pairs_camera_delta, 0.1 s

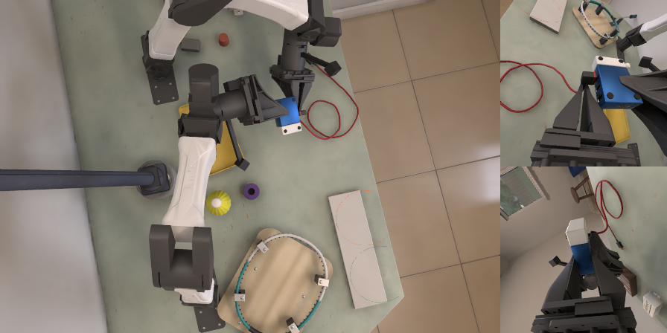R 69 -119 836, 88 -28 38, -40 -5 91, 24. L 110 -132 875, -8 90 42, -91 11 -41, 5. Camera 976, 1 -10 -100

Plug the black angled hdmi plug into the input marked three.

R: position x=-1 y=+4 z=+6 rotation rx=-0.9 ry=+0.4 rz=-0.7 grip=-10 | L: position x=+0 y=+4 z=+6 rotation rx=-0.9 ry=+0.8 rz=-0.4 grip=-5
